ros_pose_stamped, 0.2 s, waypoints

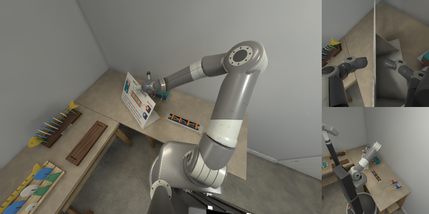R 558 419 1046, 33 74 -58, 58 -65 -49, 33, tips 0 -29 158, 30 124 157, 0 27 160, -30 121 160. Base. Camera 8 167 1693, 52 8 -85, 15 -99 0
pose: {position: {x: 0.5575, y: 0.4192, z: 1.0461}, orientation: {x: -0.861, y: -0.221, z: -0.285, w: 0.358}}
gripper: {position: 0.0328}
thumb: {thumb_x: 0.0000, thumb_y: -0.0292, thumb_z: 0.1582}
index: {index_x: 0.0303, index_y: 0.1244, index_z: 0.1569}
middle: {middle_x: 0.0000, middle_y: 0.0269, middle_z: 0.1603}
ring: {ring_x: -0.0303, ring_y: 0.1215, ring_z: 0.1599}
base: {forward: 0.0000, left: 0.0000, turn_left: 0.000}

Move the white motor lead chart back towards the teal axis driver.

pose: {position: {x: 0.5639, y: 0.4112, z: 1.0660}, orientation: {x: -0.861, y: -0.221, z: -0.286, w: 0.358}}
gripper: {position: 0.0331}
thumb: {thumb_x: 0.0000, thumb_y: -0.0298, thumb_z: 0.1574}
index: {index_x: 0.0303, index_y: 0.1242, index_z: 0.1571}
middle: {middle_x: 0.0000, middle_y: 0.0268, middle_z: 0.1604}
ring: {ring_x: -0.0303, ring_y: 0.1253, ring_z: 0.1561}
